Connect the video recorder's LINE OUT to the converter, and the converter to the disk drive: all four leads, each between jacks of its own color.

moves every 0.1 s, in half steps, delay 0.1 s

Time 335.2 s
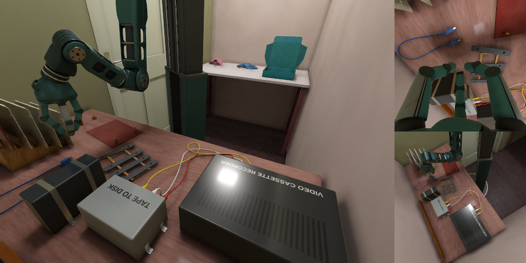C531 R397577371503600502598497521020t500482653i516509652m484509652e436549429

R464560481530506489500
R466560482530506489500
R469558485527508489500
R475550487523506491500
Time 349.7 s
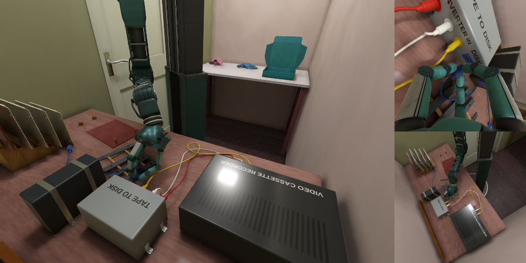C531 R454597349466567434408462510015t500483651i511507649m485509651e439550452

Ri489498494m516493491
R500500500500502500500i489498494m516493491
Ri489498494m516493491
Ri489498494m516493491
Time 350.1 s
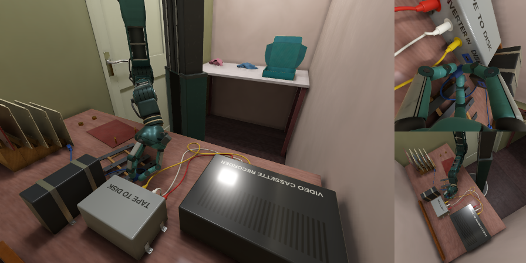C531 R454597349465567434408462510015t500483651i511507649m485509651e439550452

Ri489498494m516493491
Rt499508496i489499494m516493491
Ri489499494m516493491
Ri489499494m516493491
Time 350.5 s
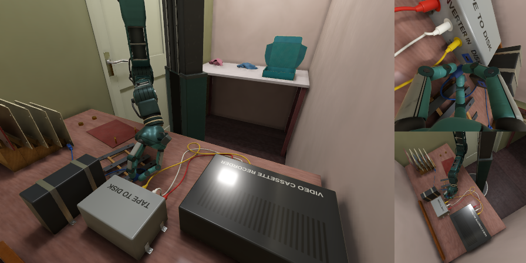C531 R454597349465567434408462510015t500483651i511507649m485509651e439550452

Rt499508497i489499494m516493491
R501500498t499508497i489499494m516493491
R498504490503496497500t499508497i489499494m516493491
R496508483502494494500i489499494m516493491
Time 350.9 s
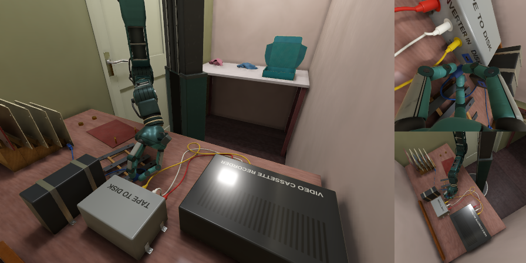C531 R454597348466567434408462510015t500483651i511507649m485509651e440550451

R494510479501494496500i489499494m516493491
R494508482501496496500i489499494m516493491
R496504489500498497500t500511495i491495495m514492493
R498502493
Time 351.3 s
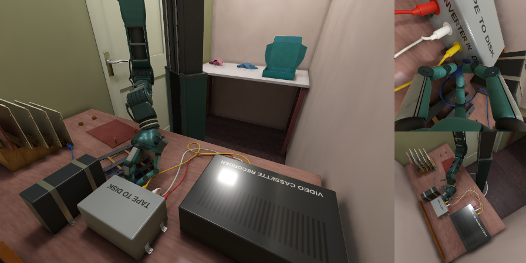C531 R453599344471569433406466506015t500483651i512507649m485509651e441550448

R497502495
hold
R497502495500500500500
hold
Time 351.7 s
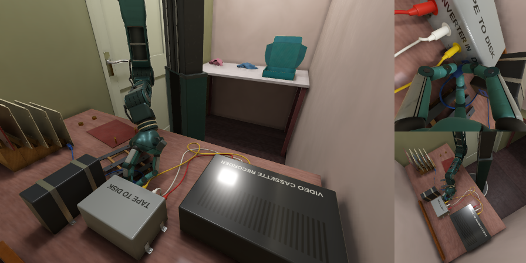C531 R453600344471569433406466506015t500483651i511506649m485509651e441550448

R497500495496500502500
R497498495495500503500
R497498495492500504500
R497496495491500505500
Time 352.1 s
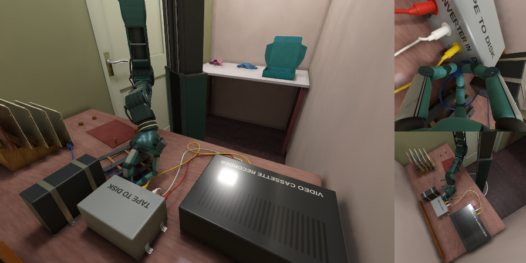C531 R453600344471567432406465506015t500483651i511506649m485509651e441550449

R499494494491500505500
R499494494491500505500
R497496495491500505500
R498496493492502504500
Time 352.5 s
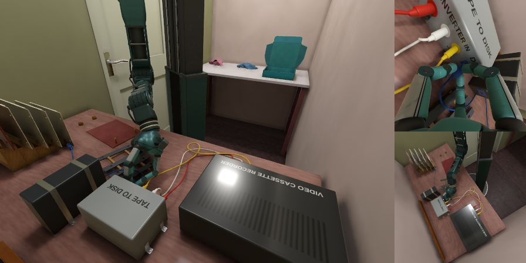C531 R453599344469562428408462508015t500483651i511506649m485509651e440550451

hold
R498496493497500500500
hold
hold
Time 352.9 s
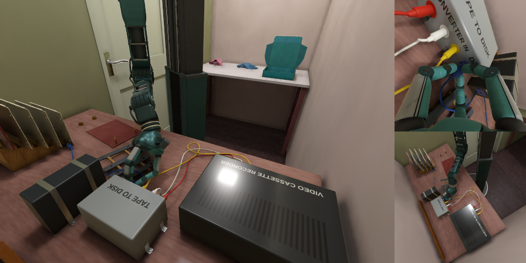C531 R453598344468560426408462509015t500483651i511506649m485509651e440550451

hold
hold
R500500500
R502500504500500500500
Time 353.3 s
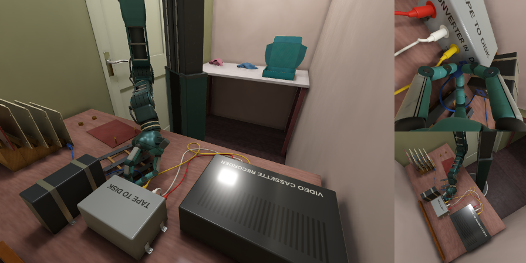C531 R453598344468559426408462509015t500484651i511506649m485509652e440550452

R504502508509500495500
R504504508518500491500
R502502504515500491500
R502502501508500496500
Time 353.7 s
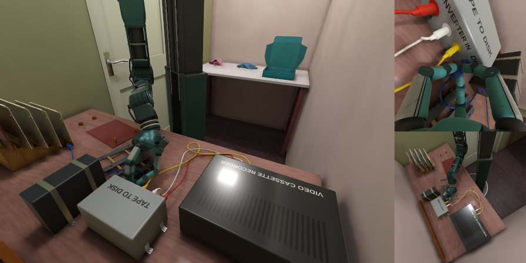C531 R454599345471566431407465506015t500484651i511506650m485509652e440550450

R502502501504502498500
hold
R500500500
hold
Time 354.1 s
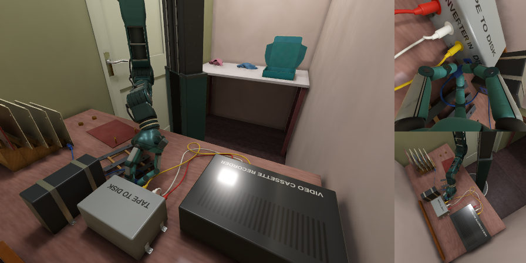C531 R454599345471569433406466506015t500484651i511506650m485509652e440550450

hold
R497498497500502500500
R494496495500506500500
R494498495
R497500495
hold
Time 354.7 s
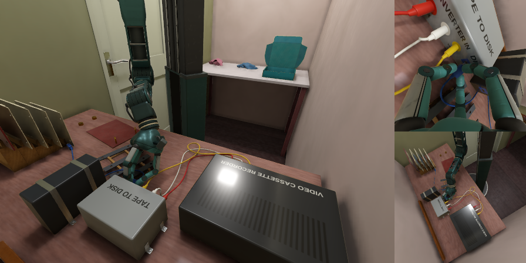C531 R453599344469569434406466508015t500483651i511506650m485509652e441550449

R497502497
R497502497
hold
R500500497496500502500
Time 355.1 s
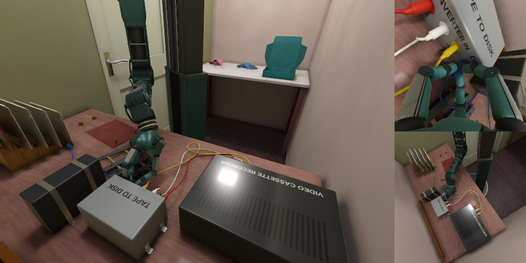C531 R452599344469569434406466508015t500483651i511506650m485509652e441550448

R500500497493500502500
R500498497492500504500
R500496497492500504500
R500494497491500505500
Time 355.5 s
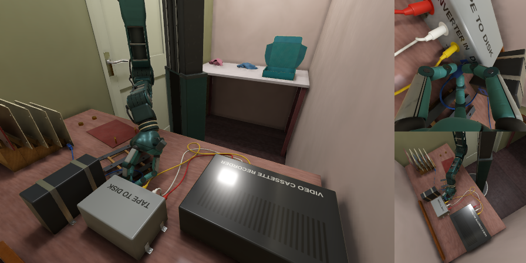C531 R452599344468565431407465510015t500484651i511506649m485509652e440550450

R500494497491500505500
R498496496492500504500
R498498496495500503500
R498498496496500502500
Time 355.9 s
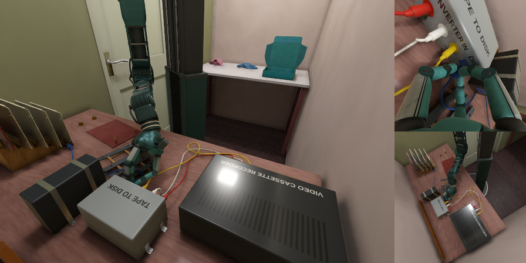C531 R452599344466560428408462512009t500484651i504502645m484509652e440550451

hold
hold
R498496496496500502500
R498494496492500504500
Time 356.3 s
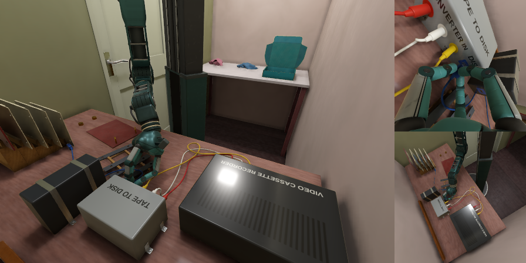C531 R452598344466559427408462512009t500484651i503502645m484509652e440550452

R498492496491500505500
R498492496491500505500
R498494496492500504500
R498496493492500504500
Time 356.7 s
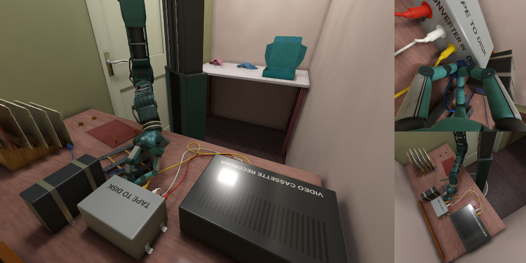C531 R452597344464554424409460515008t500484651i503502644m484509652e439550453

R496496492
R496496489
hold
hold
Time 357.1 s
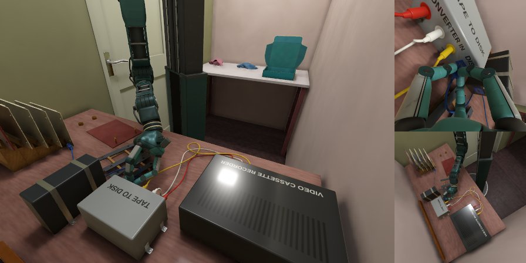C531 R452597344464552423410460515008t500484651i503502644m484509652e439550453

R496496492500500500500t500513494i497498498m519489489
R496496489t500519490i490494493m526485482
R495496488500500500500t500520489i489494492m527484481
R494496485501500498500
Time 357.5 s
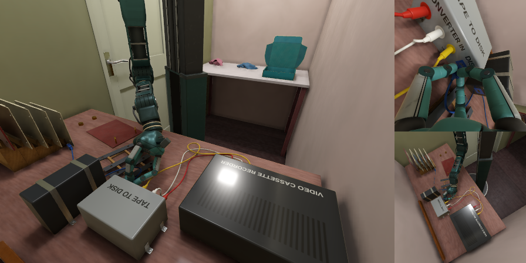C531 R452597344464553423410460515006t500485650i501500643m485509651e439550453

R493496484503500497500t500520489i491495494
R491496482503500497500
R491498480
R489498478499502502500
